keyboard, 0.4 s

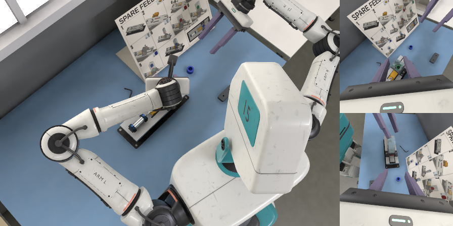R 179 978 680, -55 76 -34, -53 0 85, 62. L 27 978 533, -1 79 61, 100 0 2, 51. Base. Camera 1197, 4 92 38, 100 -4 0

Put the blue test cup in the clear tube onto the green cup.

R> a12 f46 w3 e11 l1 x7 L> a55 r16 s24 i1 q4
